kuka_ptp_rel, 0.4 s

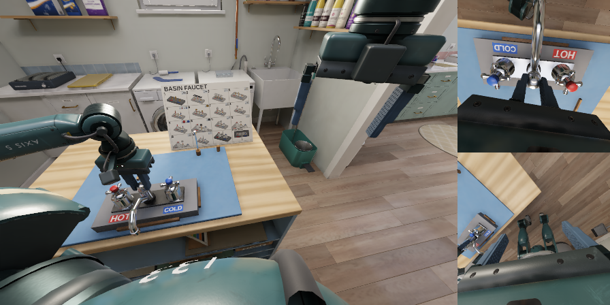R joints 128 25 -93 95 -55 99 -108, 388 -66 358, 0 0 -100, 0 -100 0, 110. L joints 72 95 -72 136 -89 89 63, 283 359 126, 0 0 -100, -37 93 0, 25. Torso joints 415. Base. Camera 109 28 491, 71 25 -66, 33 -94 0

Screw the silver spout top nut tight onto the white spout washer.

L: PTP_REL {A1 -1.93, A2 0.16, A3 1.79, A4 0.11, A5 -0.07, A6 -0.28, A7 -45.98}
L: GRIP(19.4)
